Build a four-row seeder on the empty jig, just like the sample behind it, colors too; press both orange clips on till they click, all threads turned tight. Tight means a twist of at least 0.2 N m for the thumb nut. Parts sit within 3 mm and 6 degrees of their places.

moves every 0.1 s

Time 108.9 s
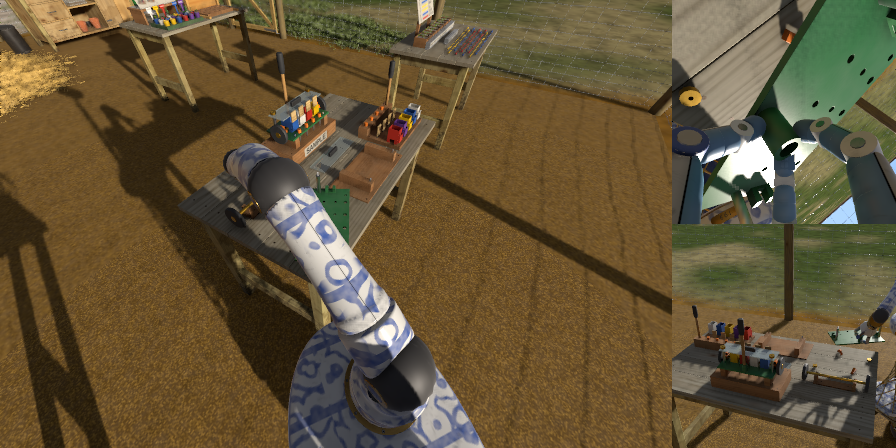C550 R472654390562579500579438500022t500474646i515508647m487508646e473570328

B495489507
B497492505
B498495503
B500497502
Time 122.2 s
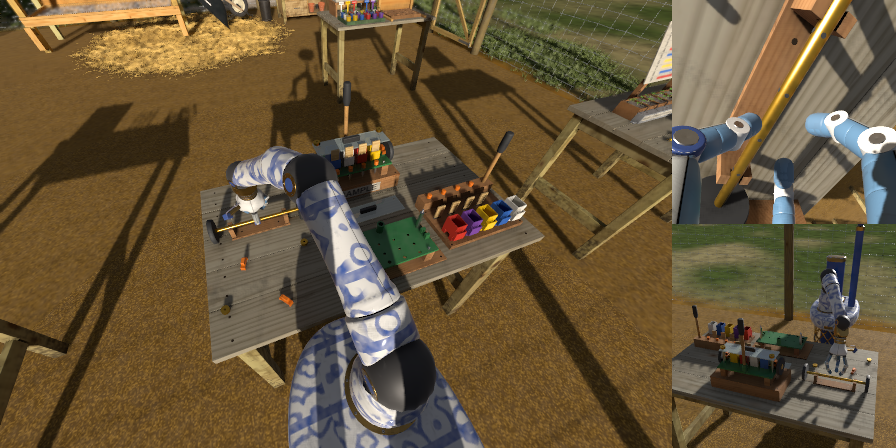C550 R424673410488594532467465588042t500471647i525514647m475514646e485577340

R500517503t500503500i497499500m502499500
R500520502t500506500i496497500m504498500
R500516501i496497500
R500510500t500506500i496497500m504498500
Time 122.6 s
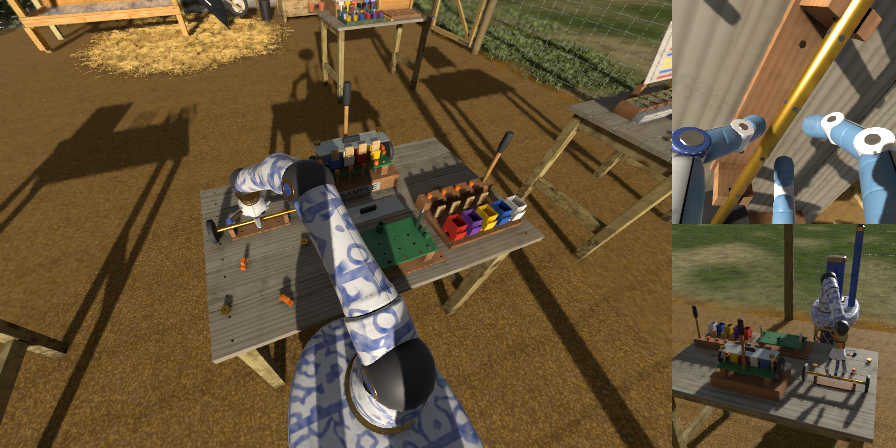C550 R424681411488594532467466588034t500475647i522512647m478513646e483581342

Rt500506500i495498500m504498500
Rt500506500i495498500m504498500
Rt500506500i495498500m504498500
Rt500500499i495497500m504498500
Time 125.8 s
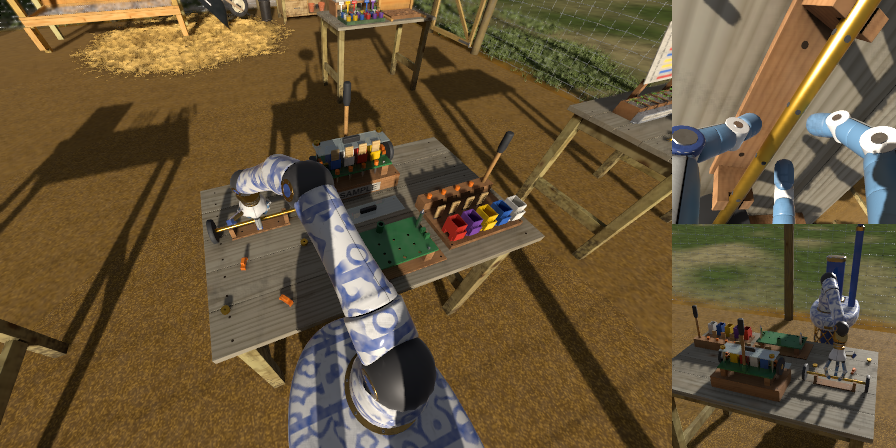C550 R425680411488594532467466588043t500471646i525515646m474515646e483581342

R500479500
R500486499
R500492500
hold
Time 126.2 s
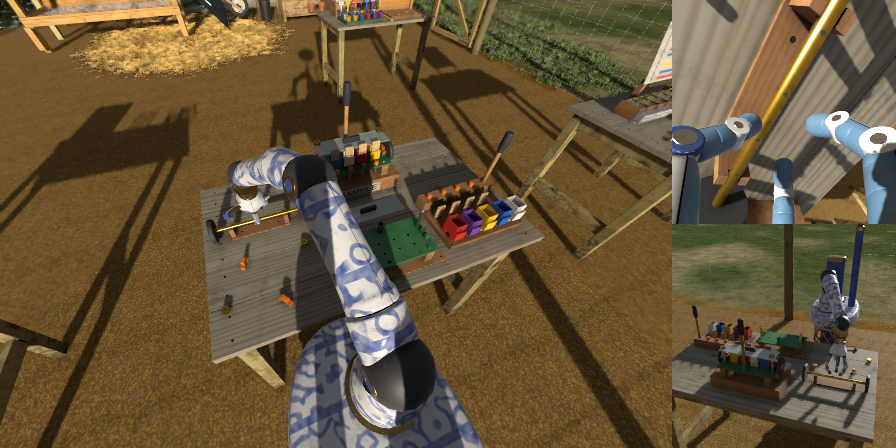C550 R424673411488594532467465588042t500471646i525515646m475514646e484577340

hold
hold
R500509500
R500518500t500502500i499499500m502499500
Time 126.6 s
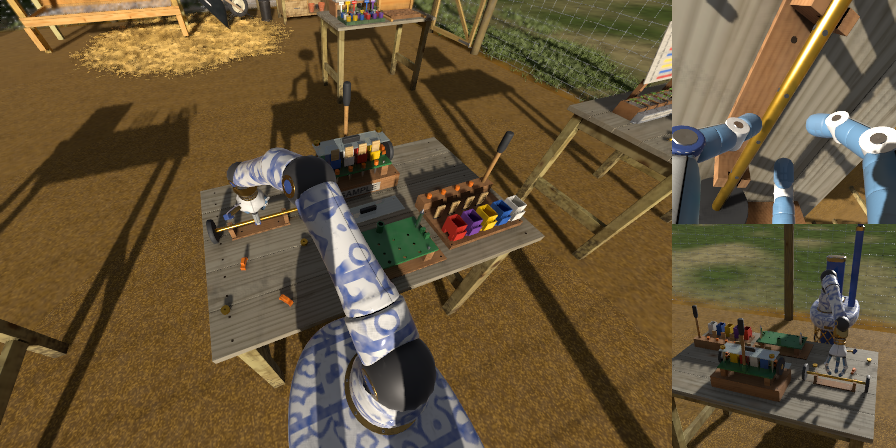C550 R424676411488594532467466588042t500471646i525515646m475514646e484578341

R500521501t500504500i497498500m504498500
R500516500t500504500
R500509500t500504500i497498500m504498500
R500503500t500504500i497498500m504498500
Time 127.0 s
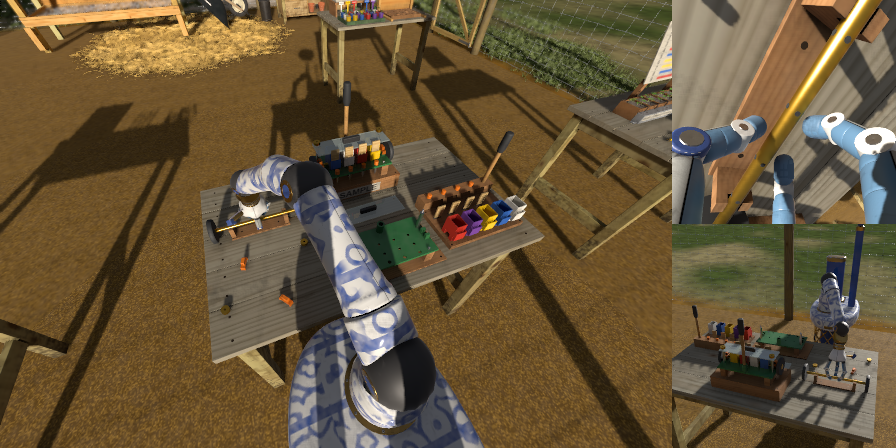C550 R424682412488594532467466588033t500476646i522513646m479512646e483582342

Rt500504500i497498500m504498500
Rt500504500i497498500m504498500
Rt500504500i497498500m504498500
Rt500504500i497498500m504498500
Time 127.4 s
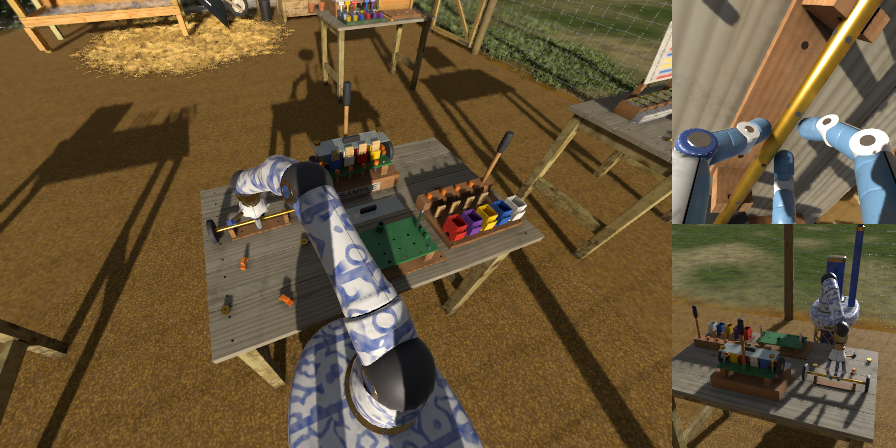C550 R424682412488594532467466588025t500480647i518511646m483510646e483582342

Rt500499500i496498500m504498500
R500500500t500499500i496498500m504498500
Ri496498500m504498500
Ri496498500m504497500
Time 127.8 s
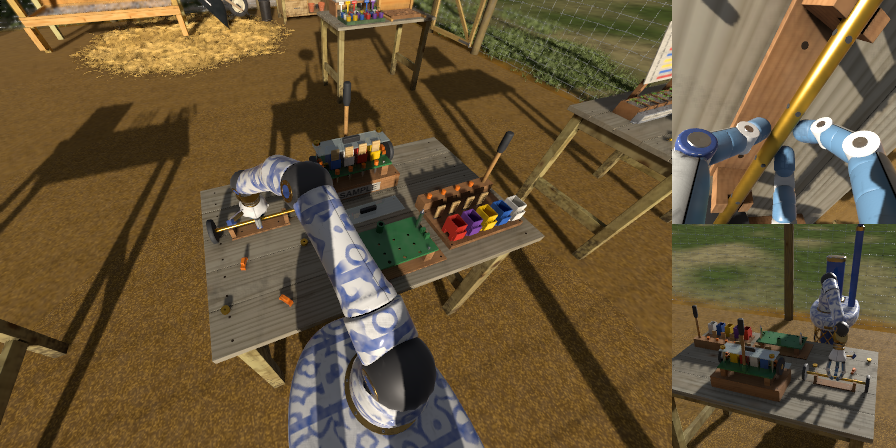C550 R424682412488594532467465588019t500479647i514509646m487508647e483582342

Ri496498500m504497500
Ri496498500m504497500
Ri496497500m505497500
Ri496497500m505496499
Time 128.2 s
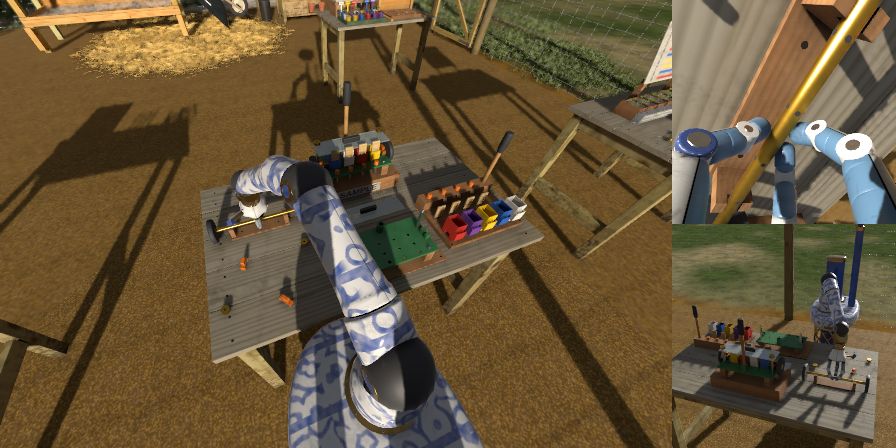C550 R424682412488594532467465588014t500479647i511507647m491507648e483582342

Ri501500500m506495499
Rt500505498i495496497m506495496
Rt500513494i486491490m515490489
Rt500521490i477486483m522485481
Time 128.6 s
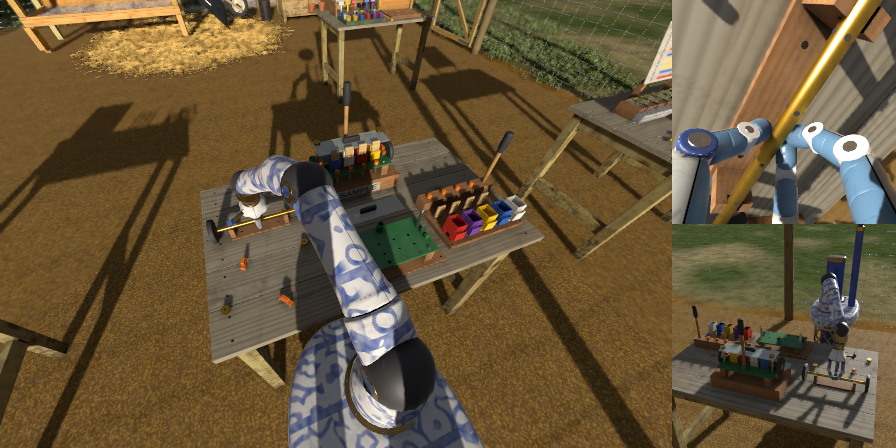C550 R424682412488594532467466588008t500480646i507506645m495505646e483582342

Rt500522489i477485482m523484480
Ri479485483m522484481
Ri480485484
Rm521484482
Rt500521489
Rt500516492i485489489m516487487
Rt500506498i495496497m506495496
R500499499t500499500i501500500m499500500
R500500499t500499500i501500500m499501500
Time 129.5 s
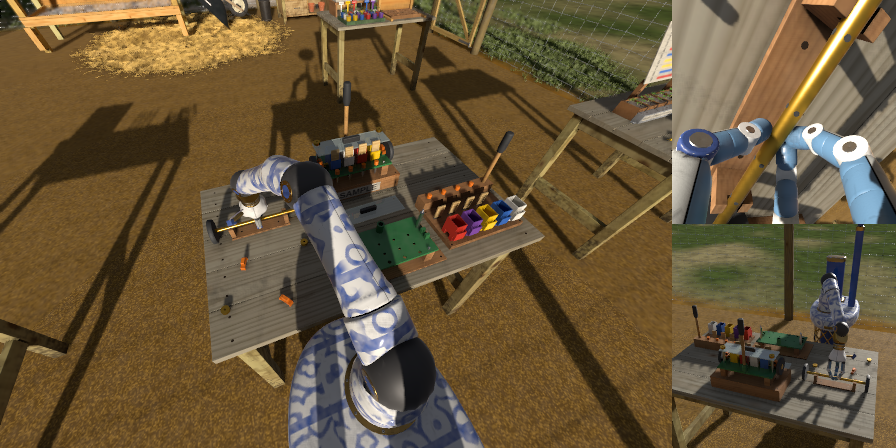C550 R424682412488594532467465588010t500480647i507507645m494506646e483582342

Rt500498500i502500500m499500500
Rt500498499i502500499m498500499
Rt500494500i507503500m493502500
Rt500489500i517507500m481508499
R501498500i520509501m477510499
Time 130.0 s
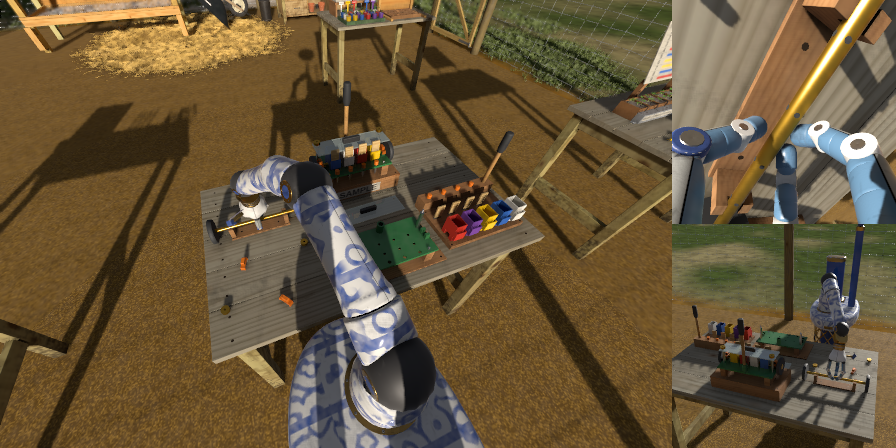C550 R424682411488594532467466588023t500474646i514509645m487509646e482582342

R501488500t500495500i513506501m484507500
R500478500t500501500i505502501m495502501
R500478500t500503500i500500501
R500485500
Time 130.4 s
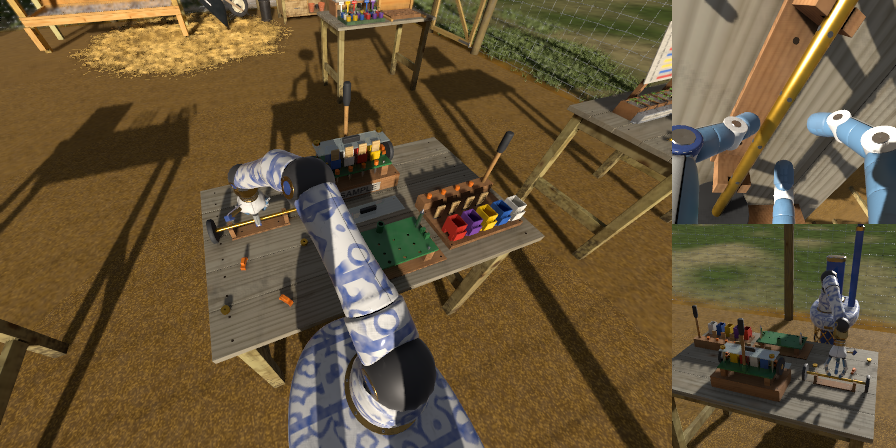C550 R424675412488594532467465588045t500470646i526515646m473515646e484579341

R500492500
hold
R500500500
hold
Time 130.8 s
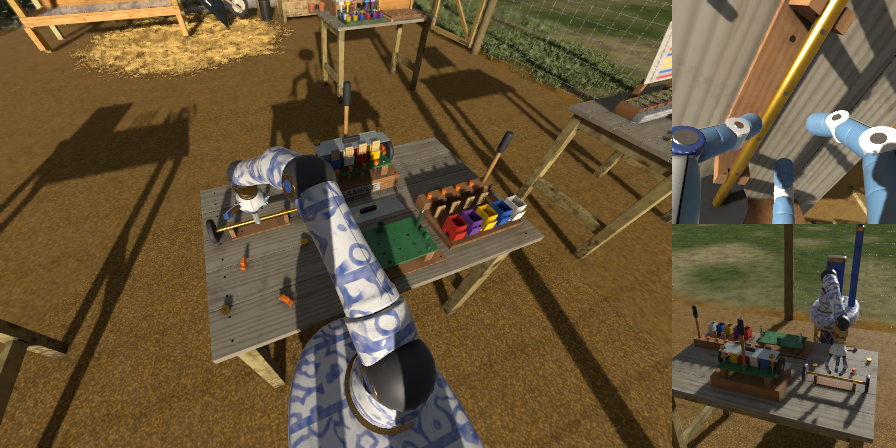C550 R424673411488594532467465588043t500471646i526515647m474515647e484578340

R500502500
R500509500
R499516501t500502500i498499500m502499500
R499519501501501499500t500505500i496498500m504498500
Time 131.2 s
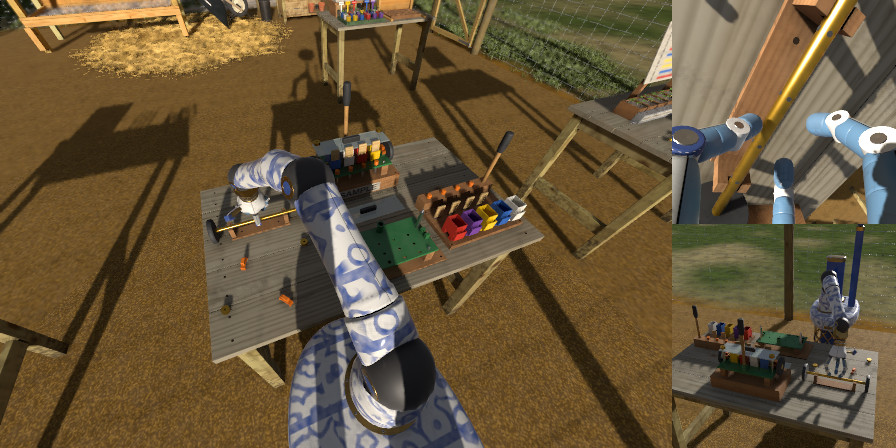C550 R424677412488594532467466588042t500471646i525515647m475514647e483580341

R500516500
R500510499500500500500t500505500i496497500m504498500
Rt500505500i496497500m504498500
Ri496497500m504498500
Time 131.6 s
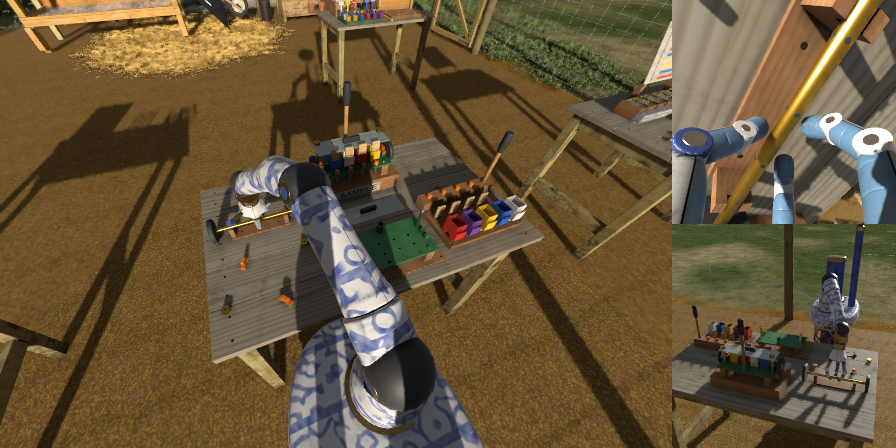C550 R424682412488594533467465588031t500478646i521512647m479512647e482582341

Rt500504500i496498500m504497500
Rt500505500i495498500m504497500
Rt500499500i495498500m504497500
Rt500499500i495498500m504498500
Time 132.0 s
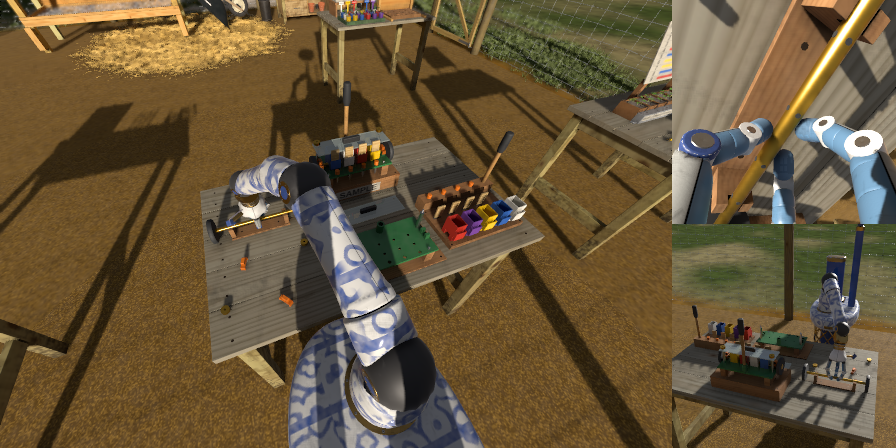C550 R424682411488594533467465588022t500481647i516509647m484509647e482582341

Ri496497500m505498500
Ri496497500m505498500
Ri496497500m505497500
Ri499499500m505497500
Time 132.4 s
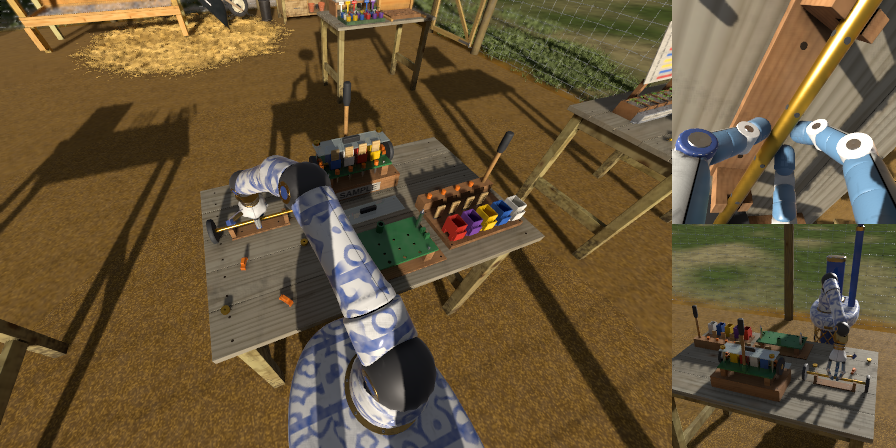C550 R424682412488594533467465588016t500479647i512507647m488507647e482582341

Rm505496500
Rm506496499
Rm506495499
Rt500506498i493495496m507495495
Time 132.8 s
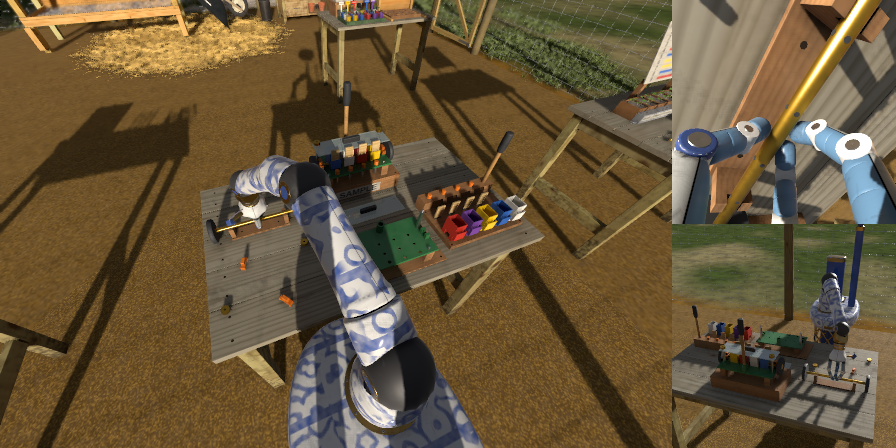C550 R424682412488594533467465588014t500479647i512507647m492506648e482582341

Rt500514494i483490490m516489488
R500498500t500521489i475485482m523485480
R501488500t500522488i477486482m523484480
R503476499i477486482
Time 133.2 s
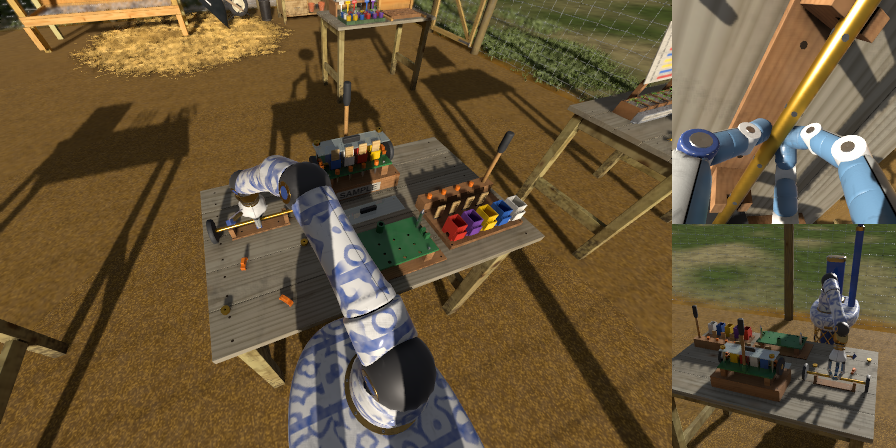C550 R424681412489594532467466588006t500480647i506504645m496504645e482582341

R514466494498500499500e518475495
R528462489496500499500i478487483e527468496
R541466486495500498500
R549472483496500498500
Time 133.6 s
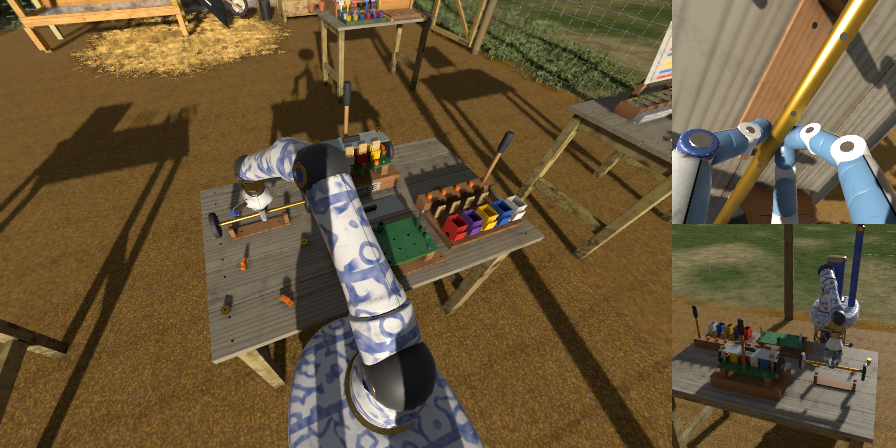C550 R434667408490595529467469589006t500480647i506504645m496504645e492569338

R552479482496500498500
R553481482496500499500
R554482483495500498500
R555483484495500498500
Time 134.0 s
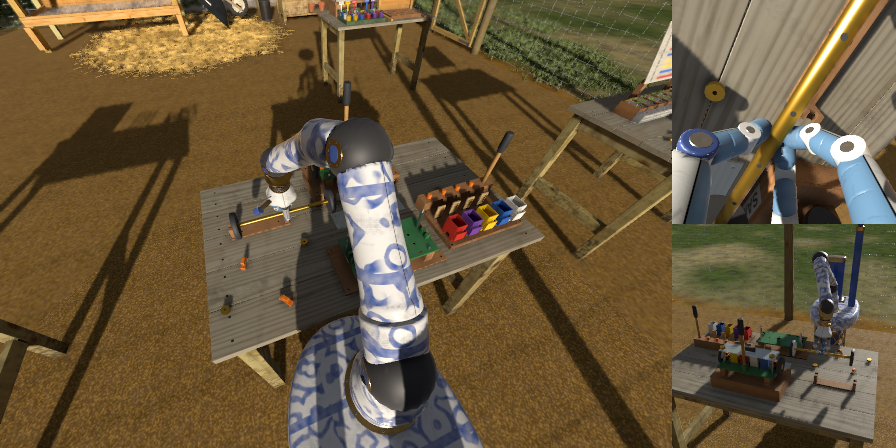C550 R453661401491596525467473590006t500480647i506504645m496504645e506556332

R554483484496500498500
R554483484496500498500
R554483483495500499500e533483481
R554483483495500499500e532484479
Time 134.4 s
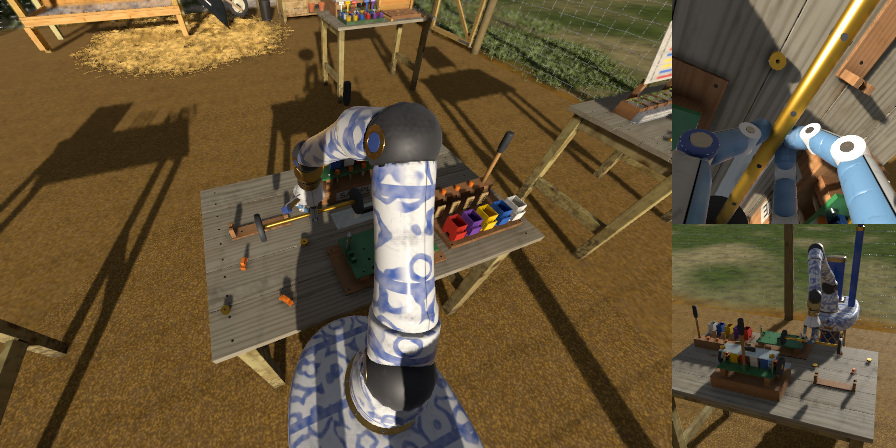C550 R478654393493598519466480592006t500480647i506504645m496504645e519547324

R554482482496500498500
R553482481496500498500
R554482481496500498500
R554483483496500499500
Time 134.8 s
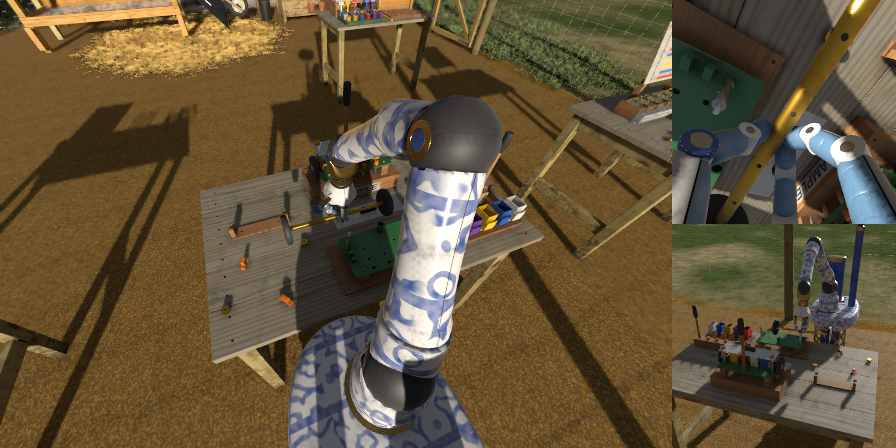C550 R500647385495599514466485593006t500480647i506504644m496504645e529540313

R555485484496500499500
R555488486495500498500
R556495492495500498500
R555504498495500498500
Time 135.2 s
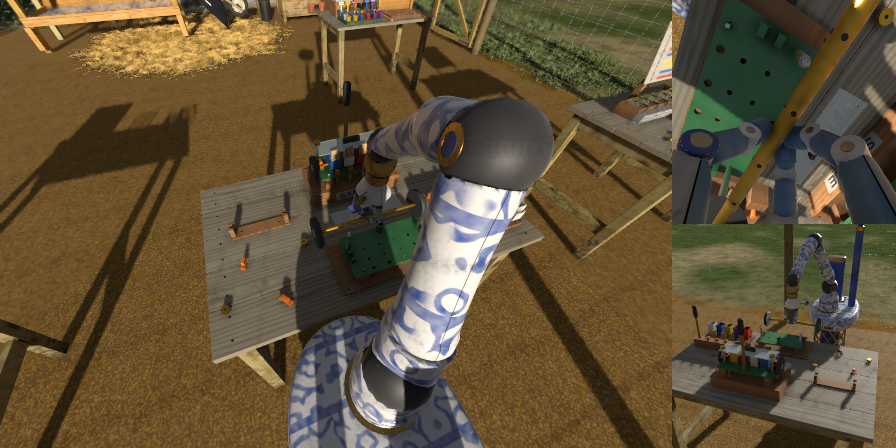C550 R523643380497600509465490593006t500480647i506504645m496504645e535538306

R548519502495500498500e523513516
R536532503495500497500e523518523
R522536500496500498500e517517523
R511533496498500498500
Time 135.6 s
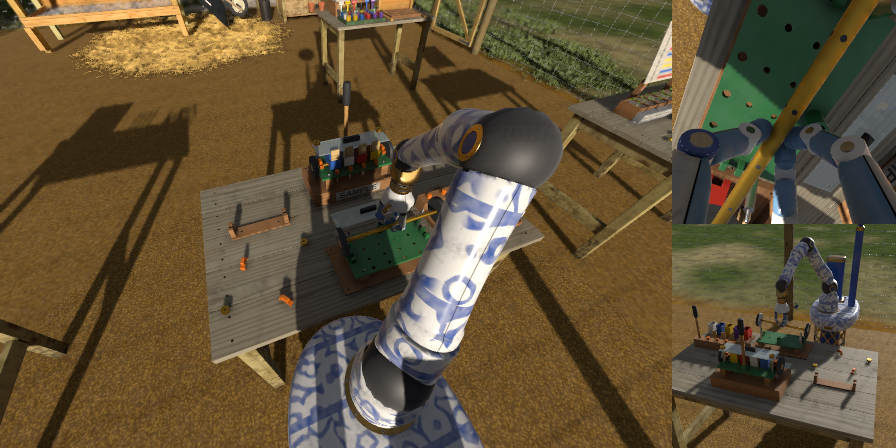C550 R539655380499600502465498594006t500480647i506504645m496504645e544544313

R505527494499500499500
R503521495499500499500
R502511497
hold
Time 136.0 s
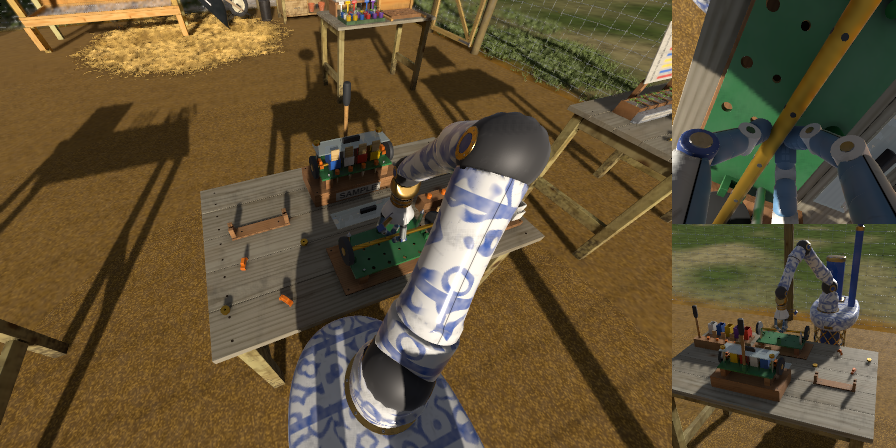C550 R541665378500600500465500594006t500480646i506504645m496504645e545547317

hold
hold
hold
R499500500500500498500
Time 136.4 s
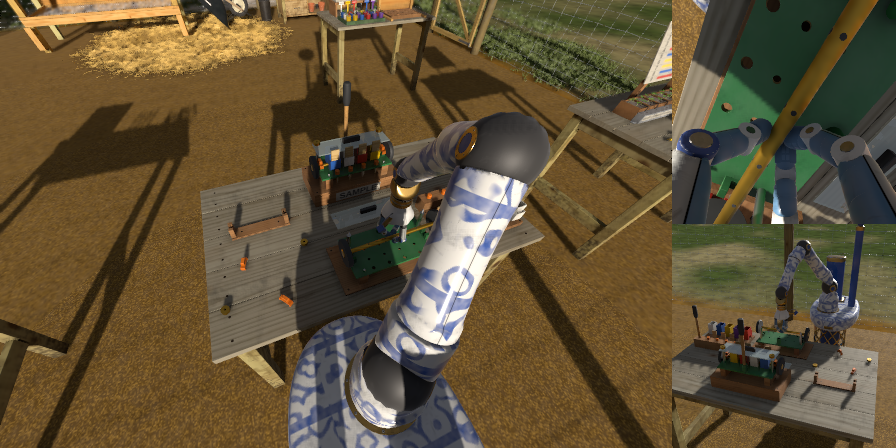C550 R541665378500600500465500594006t500480646i506504645m496504645e545547317

R499503501501500496500
R498504501502500495500
R498503501501499496500
R499503500
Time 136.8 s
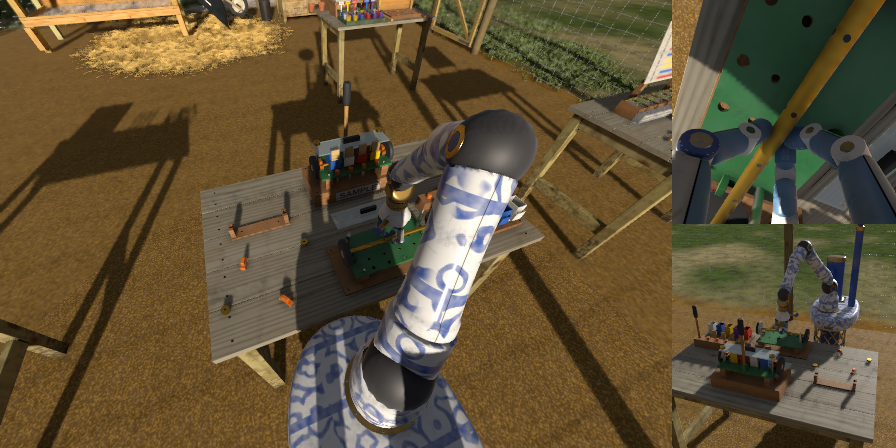C550 R541667378506600502465500594006t500480646i506504645m496504645e542547319

R500504500500500499500
R500504500
R500503500
R500503499
